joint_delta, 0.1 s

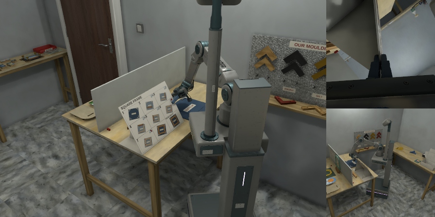R joints -15 65 5 90 49 93 53, 390 300 138, -82 55 -17, -55 -67 50, 3. Torso joints 600. Base. Camera -1148 395 972, 87 -2 -50, -4 -100 -4

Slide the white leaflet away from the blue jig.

R476490515541522463492497 T501
